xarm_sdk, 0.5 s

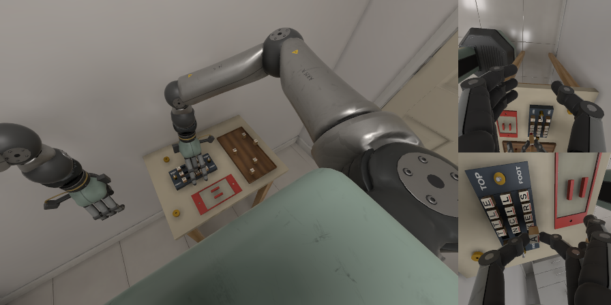R 483 -90 895, -19 13 -97, -98 5 20, 10, tips 0 -15 144, 23 79 145, 0 13 146, -23 79 145. L 471 200 949, 0 0 -100, 100 0 0, 52, tips 0 35 145, 23 -34 147, 0 -34 147, -23 -34 147. Base. Head -31 56. Camera 117 -37 1498, 48 -29 -83, -52 -85 0
right.set_servo_cartesian([482.9, -90.0, 895.4, 168.4, 6.6, -94.4])
right.set_gripper_position(70)
right.move_thumb(0.0, -15.4, 144.1)
right.move_index(23.0, 78.6, 145.0)
right.move_middle(0.0, 12.7, 145.9)
right.move_ring(-23.0, 78.5, 145.0)
left.set_servo_cartesian([471.4, 200.0, 948.5, -179.8, 0.0, 89.8])
left.set_gripper_position(349)
left.move_thumb(0.0, 35.4, 145.0)
left.move_index(23.0, -34.1, 146.5)
left.move_middle(0.0, -34.1, 146.5)
left.move_ring(-23.0, -34.1, 146.5)
base.move(0.0, 0.0, 0.0)
head.move(-31.4, 55.7)

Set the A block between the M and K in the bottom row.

right.set_servo_cartesian([487.1, -60.0, 865.1, 167.8, 8.5, -90.9])
right.set_gripper_position(0)
right.move_thumb(0.0, -4.1, 139.2)
right.move_index(23.0, 78.2, 145.2)
right.move_middle(0.0, -5.1, 137.8)
right.move_ring(-23.0, 78.1, 145.2)
left.set_servo_cartesian([471.4, 200.3, 948.4, -179.8, 0.0, 89.8])
left.set_gripper_position(347)
left.move_thumb(0.0, 34.7, 145.2)
left.move_index(23.0, -34.2, 146.5)
left.move_middle(0.0, -34.2, 146.5)
left.move_ring(-23.0, -34.2, 146.5)
base.move(0.0, 0.1, 0.0)
